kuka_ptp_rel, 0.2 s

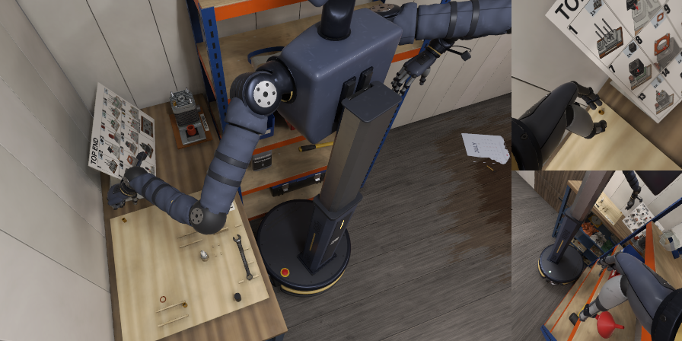R joints 72 143 -118 115 124 -70 -132, 17 -467 242, 0 0 -100, 13 99 0, 96, tips 15 -12 123, 21 106 124, 4 106 125, -13 107 122, -28 104 102. L joints -37 46 28 94 29 -49 45, 313 640 110, 0 -1 -100, -64 -76 1, 30, tips 15 -24 124, 24 -70 125, 6 -69 125, -10 -40 66, -21 -39 60. Torso joints 931. Base. Camera -430 560 1135, 47 -30 -83, -59 -81 -4

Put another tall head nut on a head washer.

R: PTP_REL {A1 0.03, A2 0.02, A3 -0.04, A4 -0.08, A5 0.02, A6 -0.05, A7 -0.11}
L: PTP_REL {A1 4.51, A2 -0.67, A3 -0.37, A4 -5.22, A5 -3.05, A6 -1.56, A7 3.25}
L: GRIP(29.8)
